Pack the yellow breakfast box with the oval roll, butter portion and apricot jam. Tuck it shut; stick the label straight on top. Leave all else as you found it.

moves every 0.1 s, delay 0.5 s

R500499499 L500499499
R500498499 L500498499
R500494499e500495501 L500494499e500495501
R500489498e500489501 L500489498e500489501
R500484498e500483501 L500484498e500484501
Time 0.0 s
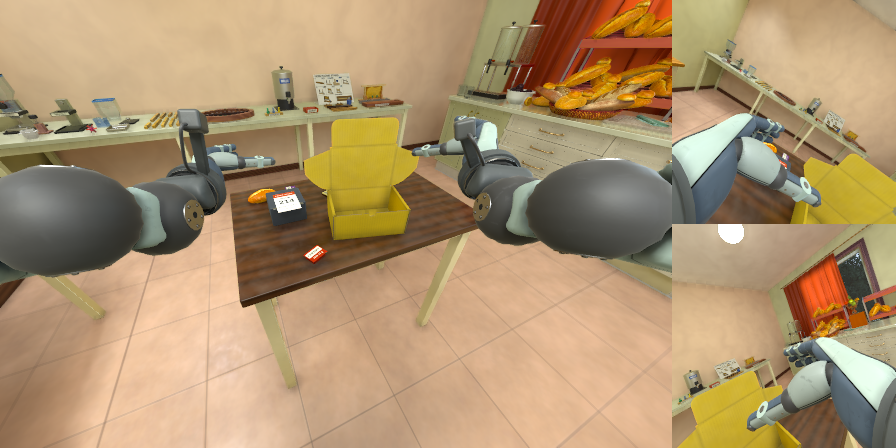C538 R544530347455518588580465548080t513490603i518589604m503590605r489590602e595522258 L463536342556514581582498443081t513510603i518411604m503411605r489410602e406523258 E498538

R500479499e500481501 L500480499e500481501
R500475499e500479500 L500475499e500479500
R500474499e500478500 L500474499e500478499
R500475499e500478500 L500475499e500478500
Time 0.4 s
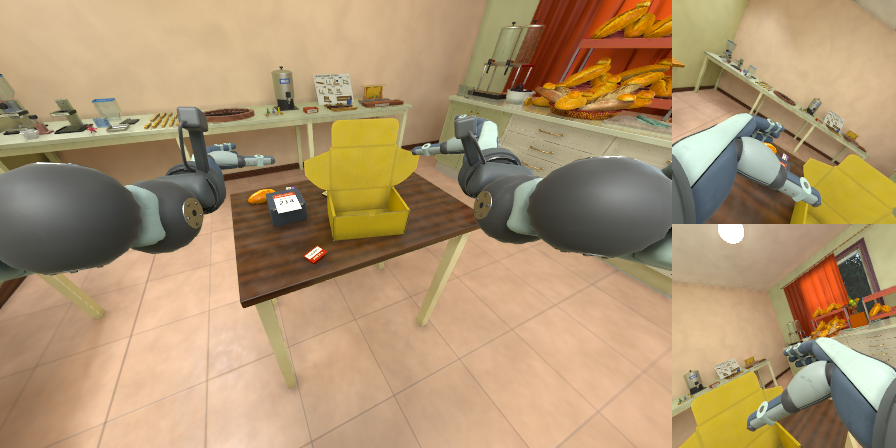C538 R544529347455518588580465548080t513490603i518589604m503590605r489590602e595523257 L463536342556515581582498443081t513510603i518411604m503411605r489410602e406524258 E498538

R500477499e500478501 L500477499e500479501
R500479499e500479501 L500478499e500479501
R500478499e500479501 L500478499e500479500
R500478498e500479501 L500477498e500479500
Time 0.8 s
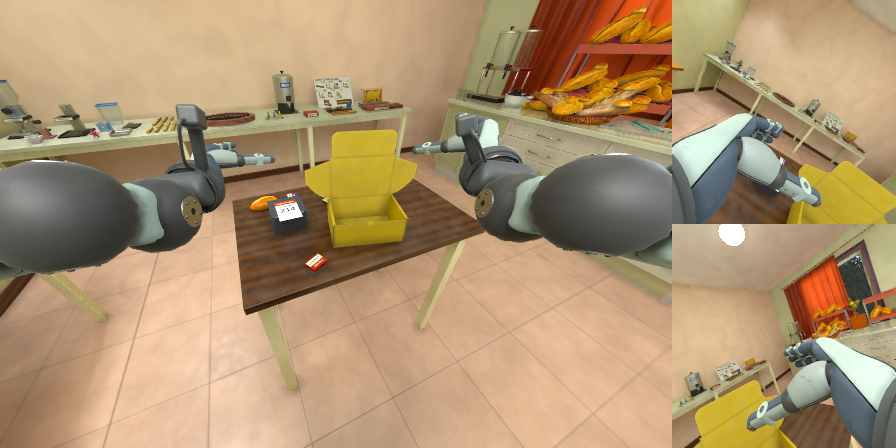C538 R544528347455518588580465548080t513490603i518589604m503590605r489590602e595523257 L463535342557515581582498443081t513510603i518411604m503411605r489410602e406524258 E498538

R500479498e500479501 L500479498e500479501
R500479498e499479501 L500479499e500479501
R499478499e499479501 L500478499e500479501
R499479499e499479501 L500479499e500480501
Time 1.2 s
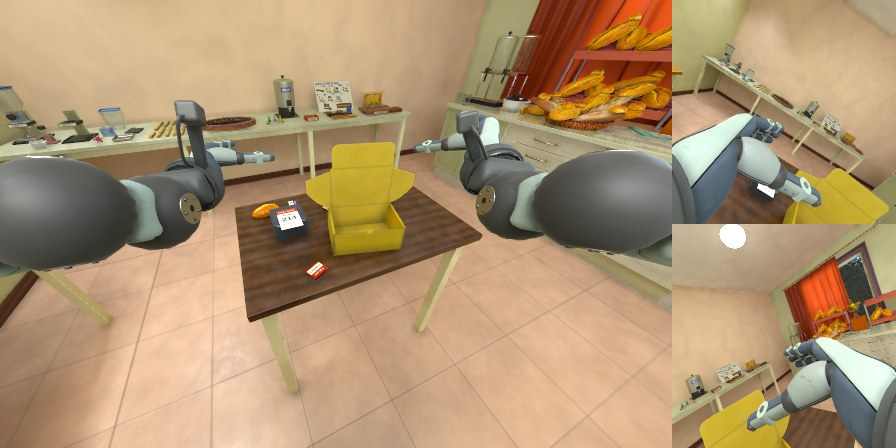C538 R544528347455518588580465548080t513490603i518589604m503590605r489590602e595523257 L463535342556515581582498443081t513510603i518411604m503411605r489410602e406524258 E498538

R500479499e500480501 L500479498e500480501
R500478499e500480501 L500479499e500480501
R500478498e500480501 L500479499e500480501
R500480498e500480501 L500480499e500480501
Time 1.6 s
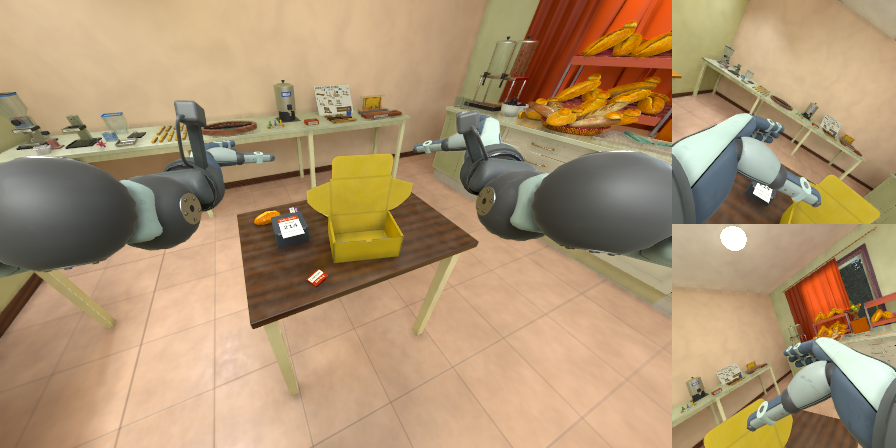C538 R544528347455518588580465548080t513490603i518589604m503590605r489590602e595522257 L463535342556515581582498443081t513510603i518411604m503411605r489410602e406523257 E498538

R500479499e500480501 L500479498e500480501
R500479499e500480501 L500479498e500480501
R500480499e500479501 L500479499e500480501
R500480498e500479501 L499480499e500480501
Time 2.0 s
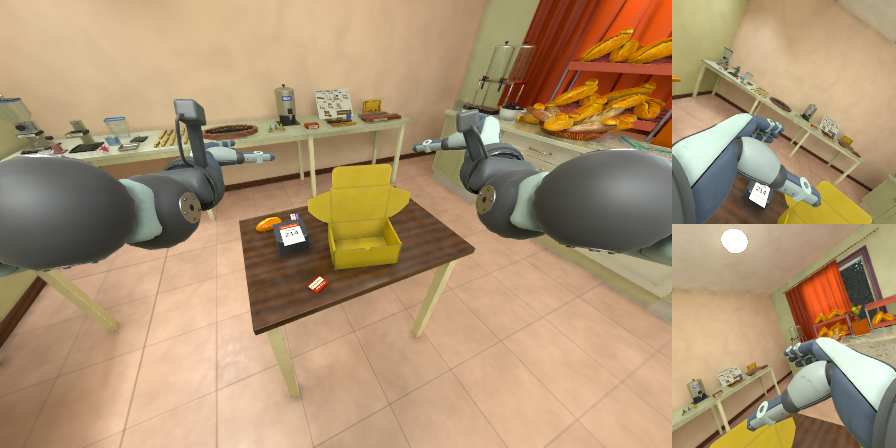C538 R544528347455518588580465548080t513490603i518589604m503590605r489590602e595523257 L463534342556515581582498443081t513510603i518411604m503411605r489410602e406524257 E498538

R500481498e500479502 L500481499e500480502
R500485498e499480503 L500485498e500481503
R500491499e499487503 L500491498e500488502
hold
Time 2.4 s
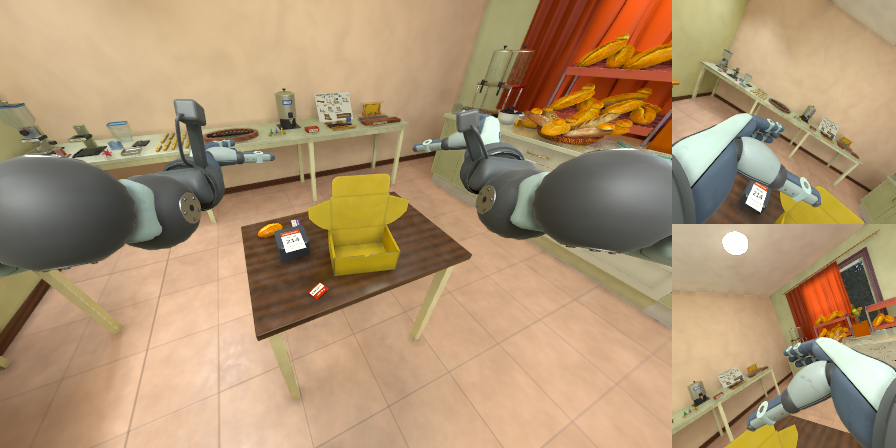C538 R544528347455518588580465548080t513490603i518589604m503590605r489590602e595522257 L463535342556515581582498443081t513510603i518411604m503411605r489410602e406523258 E498538

hold
hold
hold
hold
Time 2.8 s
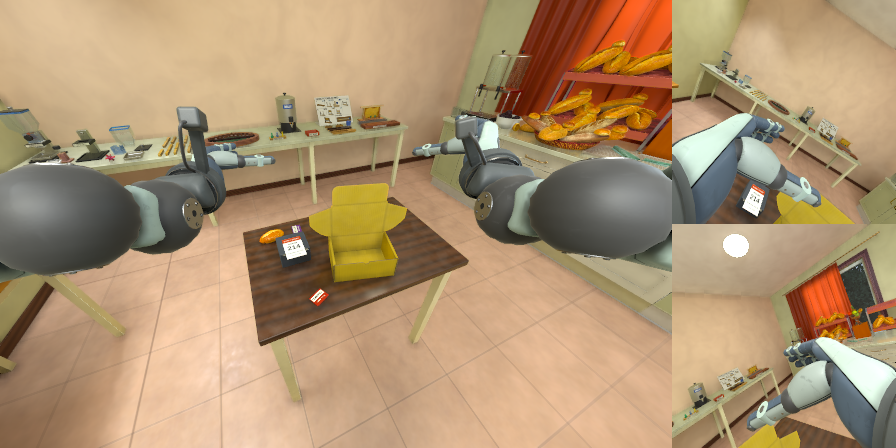C538 R544530346455518588580465548080t513490603i518589604m503590605r489590602e595522258 L463537342556514581582498443081t513510603i518411604m503411605r489410602e406523258 E498538

hold
Ri499500500m500493500r500498500 L500499499
Ri497500500m500474495r500479500
Ri496500500m501455478r501453487
Ri496500500m502456461r502449465
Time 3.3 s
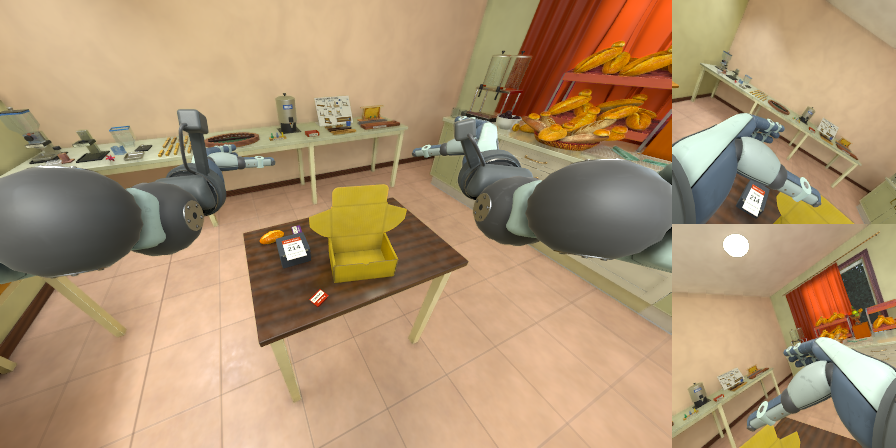C538 R544530347455518588580465548080t513490603i518589604m503590605r489590602e595522257 L463536342556515581582498443081t513510603i518411604m503411605r489410602e406523258 E498538

Rm501473463r502466454
Rr501489468
Rr501498485
Rr500500495
R501501499t500502501i500498501m500500499 L499502499
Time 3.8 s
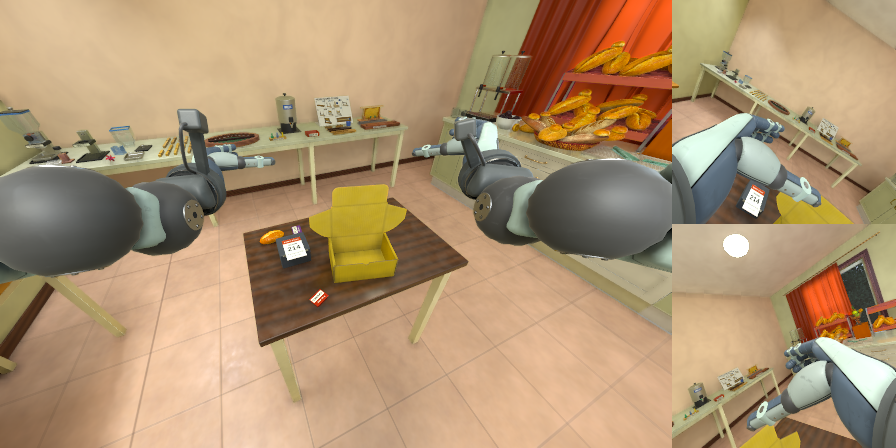C538 R544530347455518588580465548074t513490603i515589604m504564600r490568602e595522257 L463536342556515581582498443081t513510603i518411604m503411605r489410602e406523258 E498538

R506509502499499500500t500505501i500495501 L495511500499503501500
R512519505497498501500 L490521501497505503500
R519528508495498501500t500505501i500495500 L484532503495507505500
R524535509494498501500e533538508 L481541503494509506500
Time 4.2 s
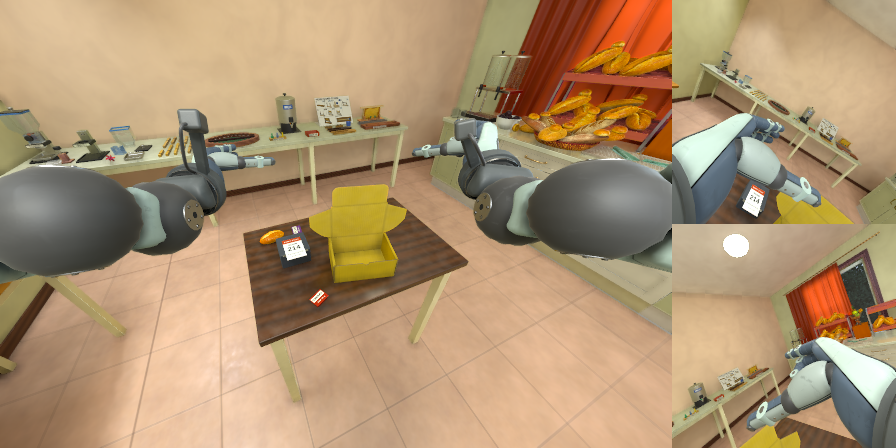C538 R544530347455518588580465548060t513489603i513588604m505537563r491534558e595522257 L463536342556515581582498443081t513510603i518411604m503411605r489410602e406523258 E498538

R527537510494498501500e536546506 L479545502493509506500
R530539510493498501500 L478547502493508507500
R531537509493498501500t500502500 L479546501494507507500
R532537508494499502500 L478546500494507507500
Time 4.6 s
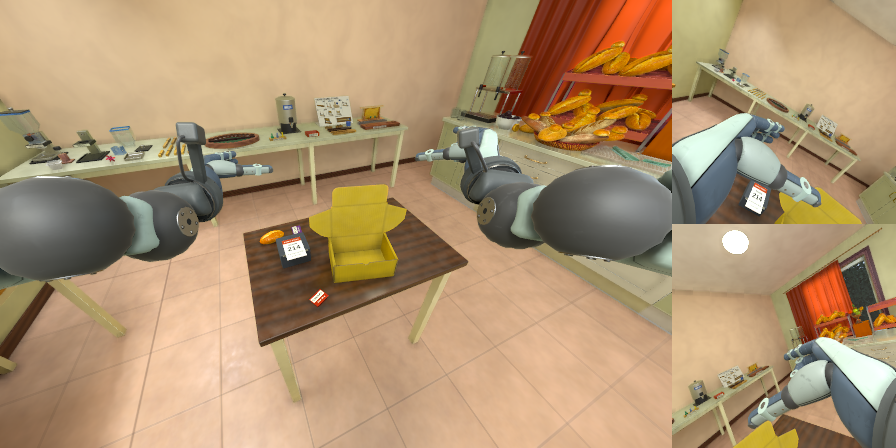C538 R547534348454520587580467550055t513493604i513583605m505537563r491534556e599526258 L461541343559517579580498440081t513510603i518411604m503411605r489410602e401527258 E498538

R531537509494499501500i500499500 L478546499494506507500
R530537510493498501500t500503501i500494501m500500499 L478546500495505507500
R529536510493498501500t500501499i499500500m500499500 L478547501495504507500
R527533510494498500500t500501500i500501500 L478547502495503508500
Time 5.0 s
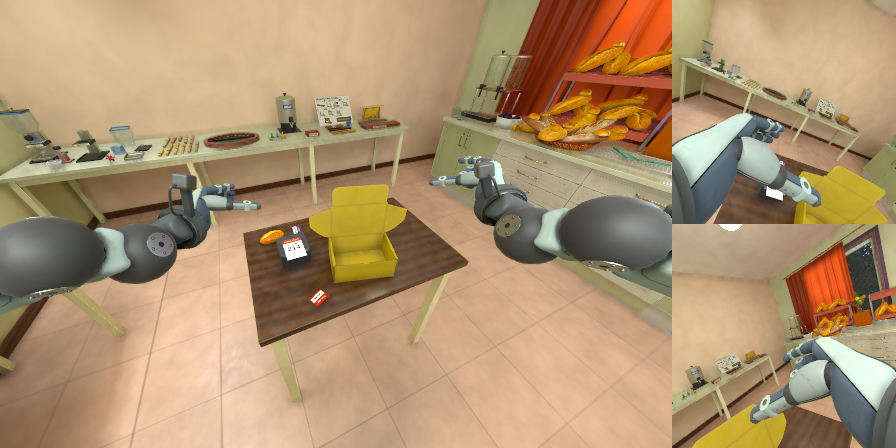C538 R560552353451528582579474556049t513496605i513580605m505537563r491534556e616547258 L452563344567532567571499430081t513510603i518411604m503411605r489410602e384547255 E498538

R521525508495499500500 L479547503496503508500
R515517505496499500500t500499500 L478547504497502507500
R506508502m500501500 L478546506498502507500
L478545508499502507500
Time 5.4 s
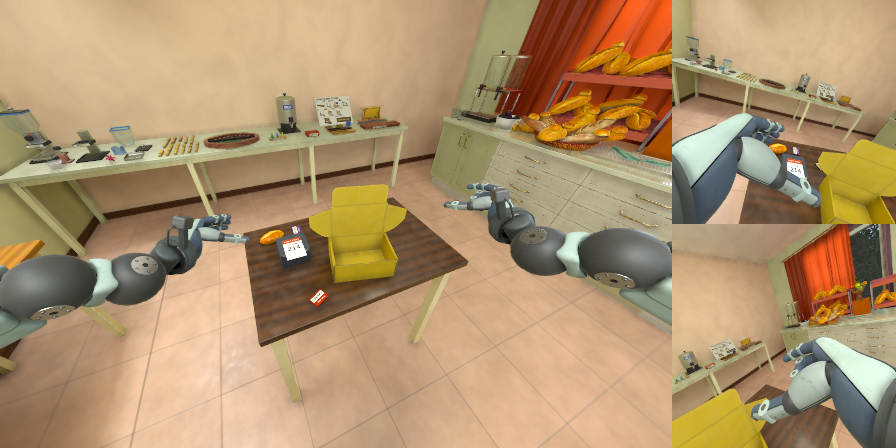C538 R572568358448535578578482560046t513499605i513577606m505537562r491534556e623563253 L444583344568544558565499424081t513510603i518411604m503411605r489410602e377562250 E498538

R500499499 L479544511500502506500
L481540512501502506500
L486531510502502505500
L491520508502501503500
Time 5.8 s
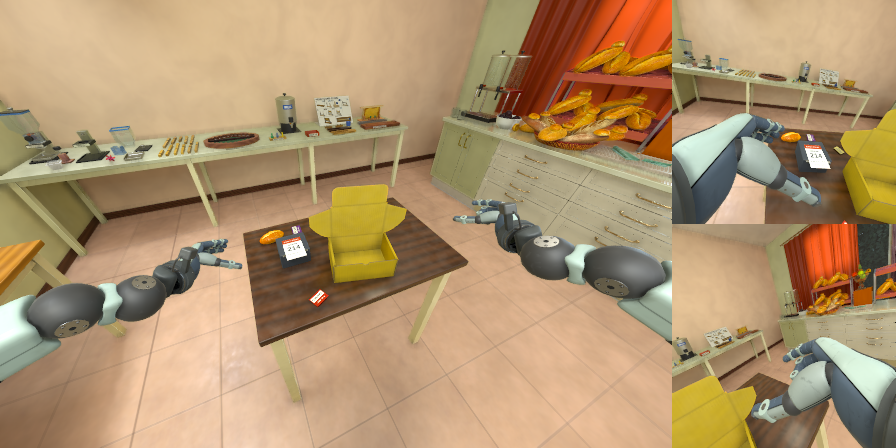C538 R580578361447540575577486562046t513499605i513580605m505536563r491534556e624567251 L436601346566553553562501422081t513510603i518411604m503411605r489410602e375569248 E498538

R500499498 L496509504
hold
L500499498
hold
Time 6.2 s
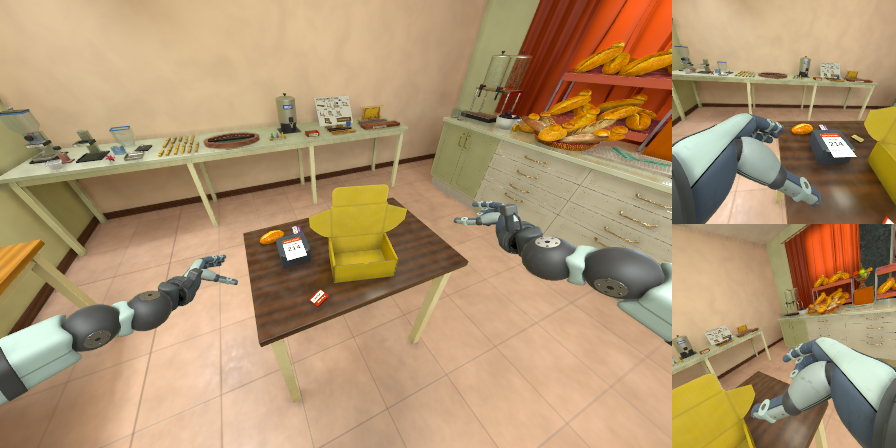C538 R581578361447541574577486563047t513499605i513580605m505537563r491534556e624567251 L427622351562559551559507420081t513510603i518411604m503411605r489410602e375574250 E498538

hold
hold
R500499498
L501498499
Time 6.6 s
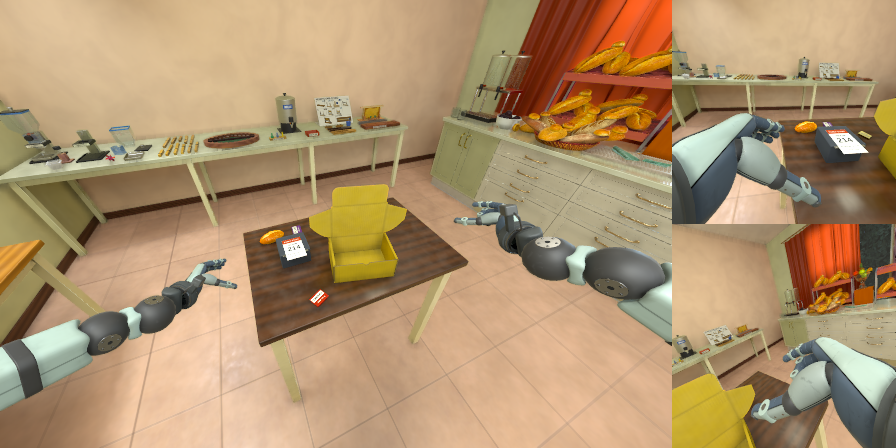C538 R581578361447541574577486563047t513499605i513580605m505537563r491534556e624567250 L425626353562560551558509419081t513510603i518411604m503411605r489410602e376574252 E498538

hold
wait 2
B500498502
B500494506
B500488513
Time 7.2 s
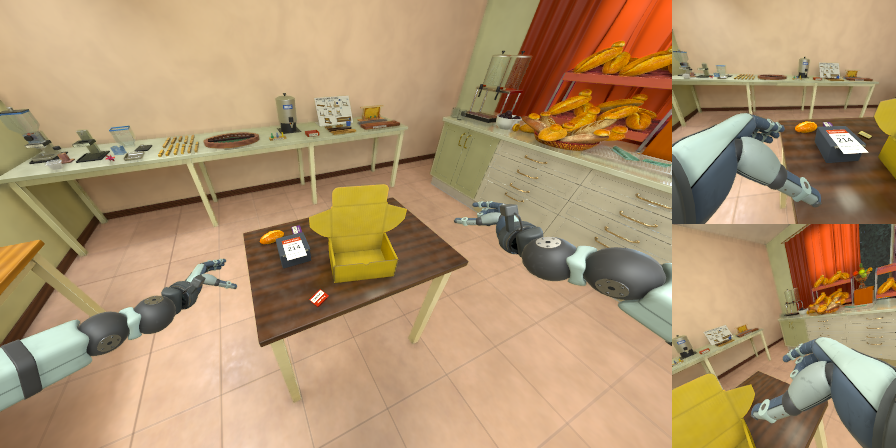C538 R581578361447541574577486563047t513499605i513580605m505537563r491534556e624567250 L425626353562560551559509419081t513510603i518411604m503411605r489410602e376574252 E498538

B500482520
B500476526
B500471531
B500465538
L501499499 B501460544
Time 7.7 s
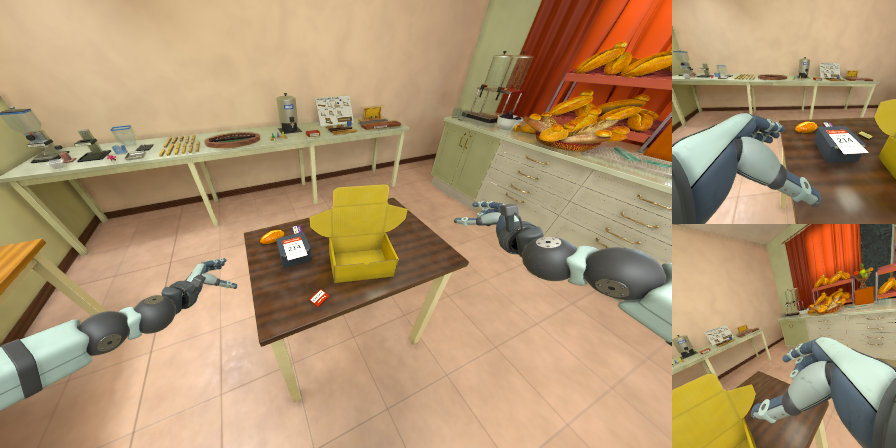C538 R581578361447541574577486563047t513499605i513580605m505537563r491534556e625567250 L425626353562560551559509419081t513510603i518411604m503411605r489410602e376574252 E498538

B501455549
B501451553
B501446558
B502442563
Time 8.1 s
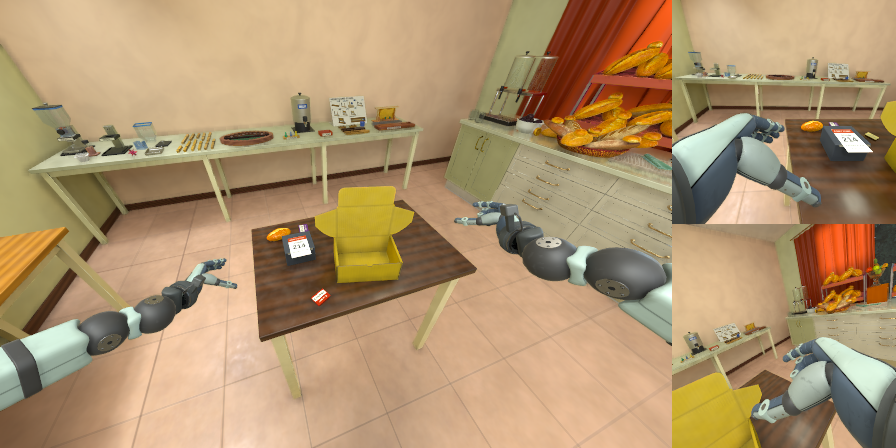C538 R581578361447541574577486563047t513499605i513580605m505537563r491534556e625568250 L425626353562560551559509419081t513510603i518411604m503411605r489410602e376574252 E498538

B503438567
B503435570
B503433573
B503432575
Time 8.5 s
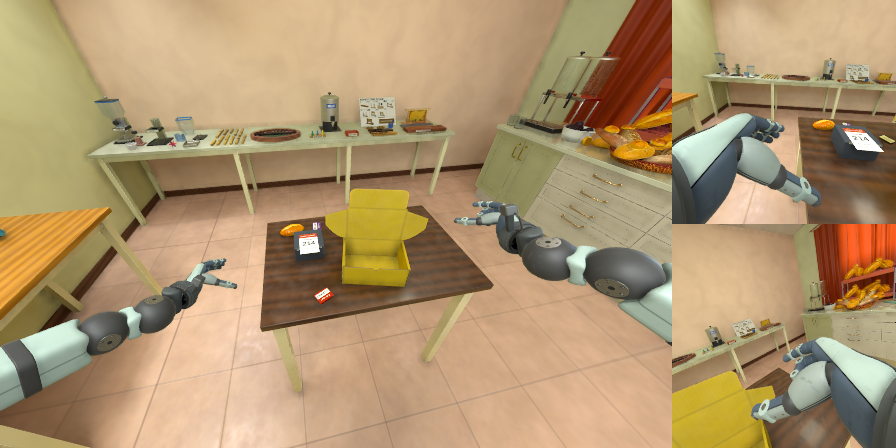C538 R581578361447541574577486563047t513499605i513580605m505537563r491534556e627567254 L425626353562560551559509419081t513510603i518411604m503411605r489410602e378574249 E498538

B503430577
B503428577
B504427579
B504427580
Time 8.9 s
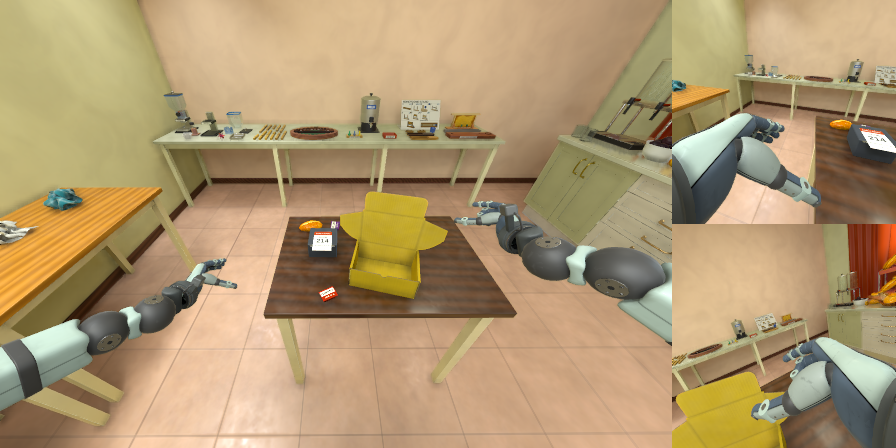C538 R581578361447541574577486563047t513499605i513580605m505537563r491534556e627567254 L425626353562560551559509419081t513510603i518411604m503411605r489410602e378574249 E498538

B504428579
B503428578
B503429577
B503432573
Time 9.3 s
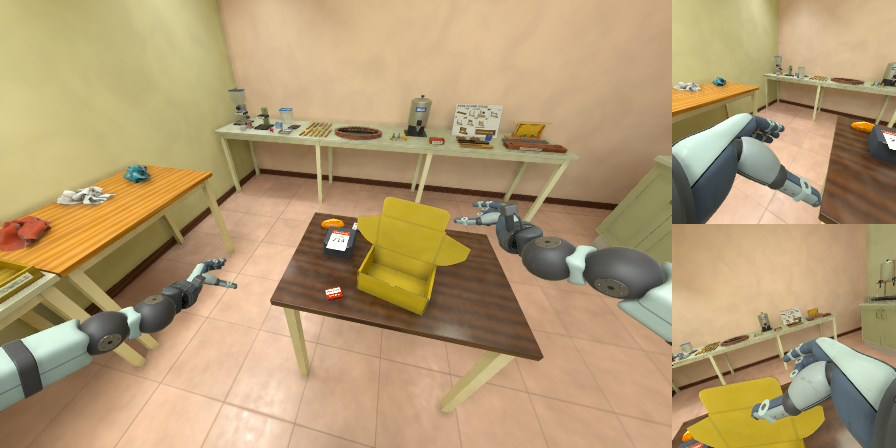C538 R581578361447541574577486563047t513499605i513580605m505537563r491534556e625567251 L425626353562560551559509419081t513510603i518411604m503411605r489410602e376574252 E498538

B503435571
B503438568
B502440565
B502443562
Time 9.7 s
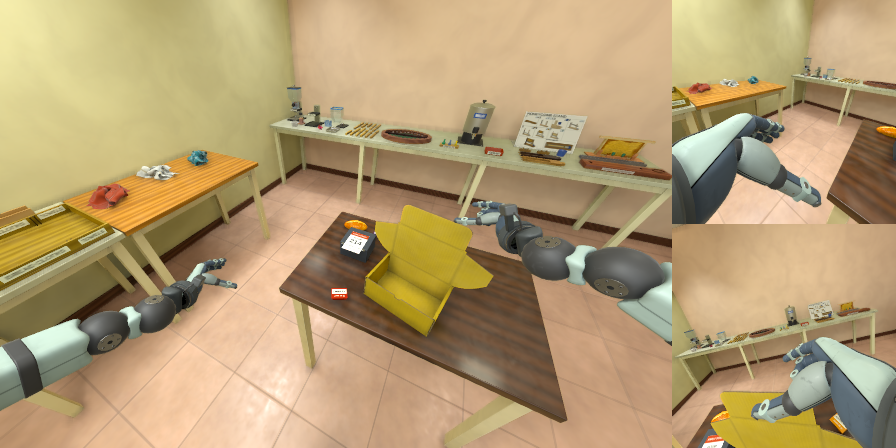C538 R581578361447540574577486563047t513499605i513580605m505537563r491534556e624567251 L425625353562560551559509419081t513510603i518411604m503411605r489410602e376574252 E498538

B502447557
B501452552
B501457547
B501462542
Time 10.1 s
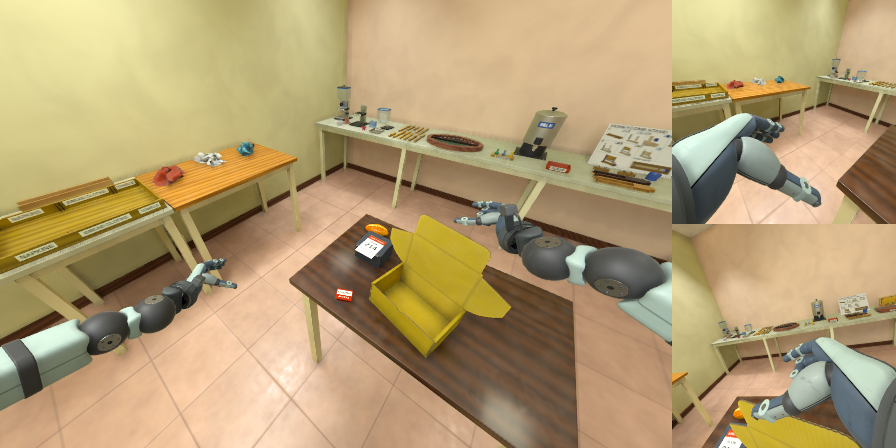C538 R580578361447540574577486563047t513499605i513580605m505537563r491534556e624567251 L425625353562560551559509419081t513510603i518411604m503411605r489410602e375574252 E498538

B500467536
B500473530
B500478524
B500484517
